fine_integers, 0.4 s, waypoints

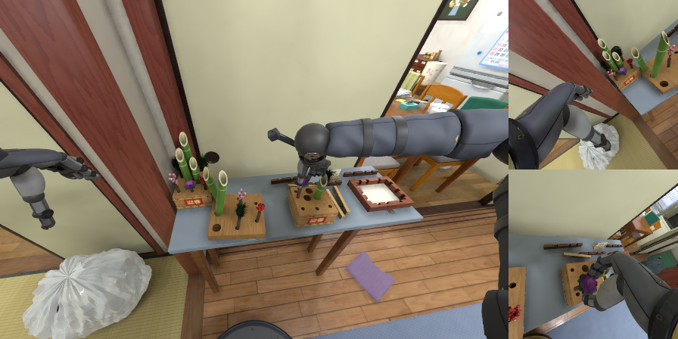R 521 -173 208, -5 3 -100, 79 -61 -6, 38, tips 15 18 124, 24 71 125, 7 70 126, -10 42 58, -22 41 53. L 377 360 331, 0 0 -100, -100 0 0, 96, tips 15 12 123, 21 -106 124, 4 -106 125, -13 -107 122, -28 -104 102. Camera 143 11 600, 74 -4 -67, -5 -100 1
52110,-17298,20764,-27740,-13543,485,3824,1516,1759,12423,2418,7140,12543,664,7026,12572,-1037,4150,5830,-2169,4060,5295,37702,35958,33102,22206,-22208,-35,9600,1510,1199,12309,2108,-10566,12423,400,-10620,12530,-1251,-10689,12155,-2812,-10438,10221

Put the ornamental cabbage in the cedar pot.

50257,-22838,20123,-30689,-6326,203,2431,1584,2446,12323,2367,6895,12577,653,6620,12465,-1060,4173,5804,-2126,4055,5291,37725,35947,33146,22229,-22201,32,9600,1510,1199,12309,2108,-10566,12423,400,-10620,12530,-1251,-10689,12154,-2812,-10438,10221
